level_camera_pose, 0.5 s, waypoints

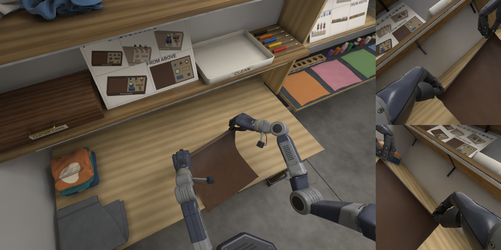R 216 882 558, -39 89 25, -75 -46 46, 0, tips 15 43 125, 22 51 126, 7 50 126, -12 47 122, -27 49 109. L -25 881 393, -5 88 47, 10 47 -88, 0, tips 11 -48 124, 21 -49 125, 2 -55 127, -13 -47 122, -27 -49 110. Base. Camera 1063, -1 84 55, 100 1 0
R554720389461589525425454546000t500500500i500500500m500500500r500500500l500500500 L494720348495588547510547412000t500500500i500500500m500500500r500500500l500500500 B500500500

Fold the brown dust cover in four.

R554721389461589525424454546000t504538478i497476488m498489493 L493720348495588546510547412000t510462479i497520490m503516492 B573513499
